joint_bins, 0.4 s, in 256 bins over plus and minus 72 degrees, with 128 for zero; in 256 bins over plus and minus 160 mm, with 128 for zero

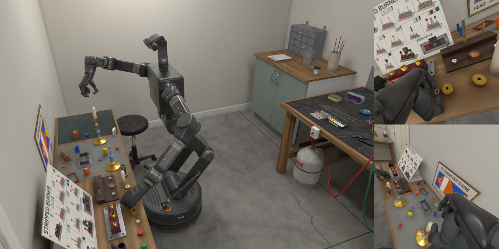R joints 99 32 -73 97 -86 69 -140, 463 2 1183, -20 29 -94, 82 57 0, 22, tips 16 21 106, 17 72 108, 6 43 74, -10 40 66, -22 39 60. L joints 60 90 -96 71 154 -26 -49, 379 630 846, 10 -23 -97, -98 -18 -5, 11, tips 18 -29 106, 18 -66 108, 6 -44 74, -10 -40 66, -22 -39 60. Torso joints 326. Base. Camera 468 1736 1943, -29 -81 -51, -94 35 -1

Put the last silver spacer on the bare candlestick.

128 128 128 128 128 128 128 59 128 128 128 128 128 128 128 128 128 128 128 128 128 128 128 128 128 128 128 128 128 128 10 128 124 128 129 133 128 128 128 128 128 128 128 128 128 128 128 128 128 128
